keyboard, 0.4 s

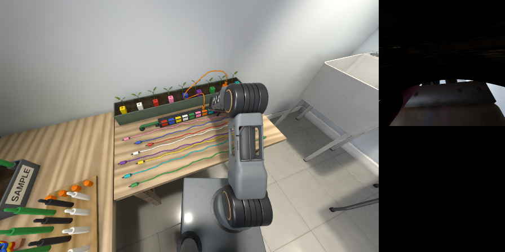R 302 578 560, 84 49 22, -29 7 95, 13. Base. Head 1 53. Camera 603, 0 80 60, 100 0 0

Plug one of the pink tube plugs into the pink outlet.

> a1 w1 x13
